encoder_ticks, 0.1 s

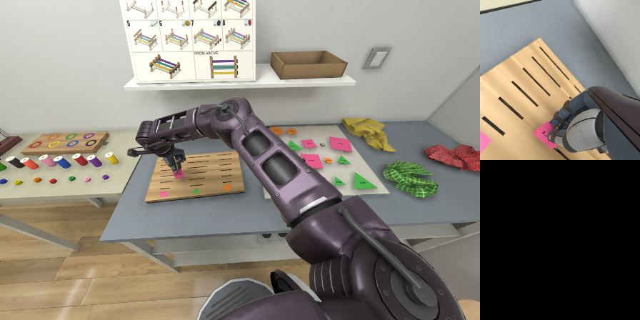R joints 95 5 -117 62 -92 71 -102, 582 -7 84, -35 1 -94, 87 -36 -33, 0, tips 14 37 104, 20 50 106, 5 50 105, -8 35 50, -18 34 46. Torso joints 641. Base. Head -28 47. Camera 122 -38 562, 60 -32 -73, -47 -88 0
3131,2109,721,2756,998,2860,889,0,14,37,104,20,50,106,5,50,105,-8,35,50,-18,34,46,641,0,0,2048,1729,2582

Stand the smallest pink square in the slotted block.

3086,2004,732,2608,1013,2879,837,0,15,42,103,19,47,105,6,48,104,-9,35,50,-18,34,46,641,0,0,2048,1728,2582
